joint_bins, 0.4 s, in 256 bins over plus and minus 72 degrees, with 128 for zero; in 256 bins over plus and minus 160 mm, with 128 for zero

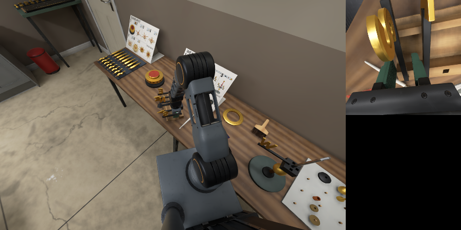R joints -4 45 112 0 23 95, 470 30 51, 0 0 -100, 100 -1 0, 32. Torso joints 532. Base. Camera 8 151 786, 52 -12 -84, -22 -98 0

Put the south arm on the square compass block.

128 129 128 128 128 128 87 128 128 128 128
